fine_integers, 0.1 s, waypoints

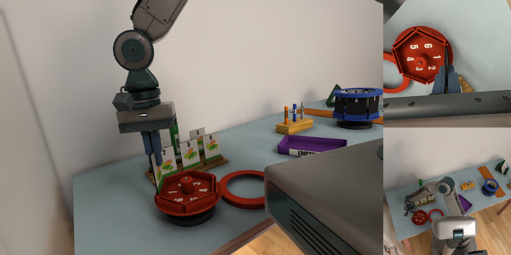R 335 377 127, 1 0 -100, 31 95 0, 3. Camera -104 379 311, 94 -20 -27, -24 -96 -12
33485,37662,12750,4904,30971,-59,282

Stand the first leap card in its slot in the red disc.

33485,37684,11934,4900,30969,-52,104
